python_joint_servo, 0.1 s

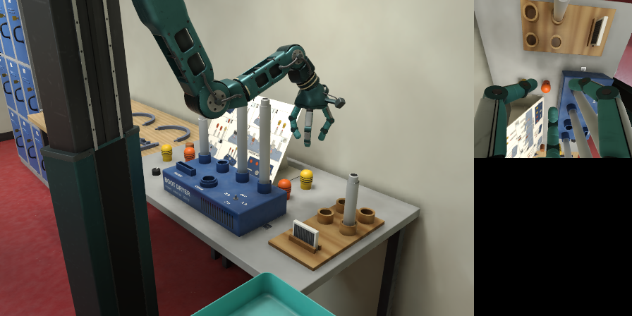R joints -60 18 94 -12 -75 -162, 325 388 251, -1 -1 -100, -74 -67 1, 60, tips 0 -38 152, 33 19 152, -33 19 152. Torso joints 835. Base. Camera 653 -725 676, -41 82 -39, 89 45 -1
arm.servo_j([-1.054, 0.312, 1.649, -0.209, -1.304, -2.835])
arm.gripper.move(0.060)
arm.move_thumb(0.000, -0.038, 0.152)
arm.move_index(0.033, 0.019, 0.152)
arm.move_middle(-0.033, 0.019, 0.152)
torso.move(0.835)
base.move(0.000, 0.000, 0.000)

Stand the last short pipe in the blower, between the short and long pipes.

arm.servo_j([-0.935, 0.339, 1.561, -0.252, -1.240, -2.787])
arm.move_thumb(0.000, -0.039, 0.152)
